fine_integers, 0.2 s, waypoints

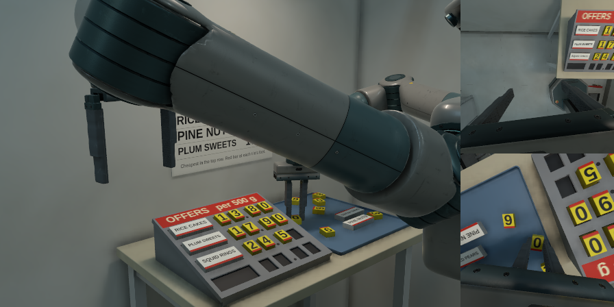R 600 -207 53, 2 0 -100, 64 77 1, 29. L 500 417 336, 0 0 -100, 0 -100 0, 128. Base. Camera -121 850 510, 67 -72 -20, -73 -68 -2
60007,-20653,5299,10706,29357,76,2896,50027,41750,33551,31402,9,-38,12800,0,0,0

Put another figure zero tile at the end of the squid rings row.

59344,-19835,9293,16445,26123,438,2303,50016,41763,33551,31407,8,-16,12800,-2,5,0
